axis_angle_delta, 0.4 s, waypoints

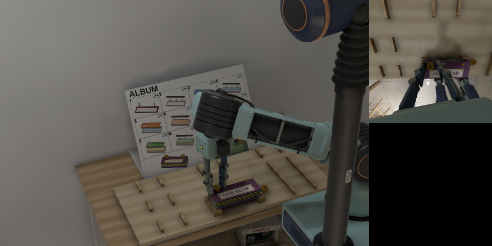R 414 207 89, 0 0 -100, 23 -97 0, 36. Base. Camera -927 765 1214, 80 -28 -53, -36 -93 -5

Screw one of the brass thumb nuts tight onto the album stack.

position: 0.1 -0.1 0.1; rotation: 0.00 0.00 1.00 26.4
base: 0.0 0.0 0.0
